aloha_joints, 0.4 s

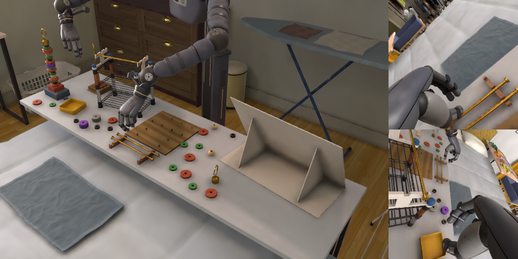R joints 81 19 -85 52 112 -64 -55, 660 -61 275, 0 0 -100, 17 98 0, 27, tips 15 26 124, 24 68 125, 6 68 125, -10 40 66, -21 39 60. L joints 58 54 -79 71 50 -39 44, 638 411 118, 0 0 -100, -98 -18 0, 16, tips 15 -32 124, 24 -63 126, 6 -62 126, -10 -41 66, -22 -39 60. Torso joints 814. Base. Camera 1143 1618 982, -47 -68 -57, -83 56 0
[1.005, 0.934, -1.372, 1.238, 0.877, -0.681, 0.771, 0.17, 0.015, -0.032, 0.124, 0.024, -0.063, 0.126, 0.006, -0.062, 0.126, -0.010, -0.041, 0.066, -0.022, -0.039, 0.060, 1.422, 0.334, -1.477, 0.902, 1.950, -1.111, -0.966, 0.29, 0.015, 0.026, 0.124, 0.024, 0.068, 0.125, 0.006, 0.068, 0.125, -0.010, 0.040, 0.066, -0.021, 0.039, 0.060, 0.814, 0.000, 0.000, 0.000]

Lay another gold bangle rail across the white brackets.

[0.922, 0.819, -1.351, 1.043, 0.759, -0.623, 0.907, 0.17, 0.015, -0.031, 0.124, 0.024, -0.063, 0.126, 0.006, -0.062, 0.126, -0.010, -0.041, 0.065, -0.022, -0.039, 0.060, 1.422, 0.336, -1.477, 0.906, 1.950, -1.110, -0.964, 0.29, 0.015, 0.026, 0.124, 0.024, 0.069, 0.125, 0.006, 0.068, 0.125, -0.010, 0.040, 0.066, -0.022, 0.039, 0.059, 0.815, 0.000, 0.000, 0.000]
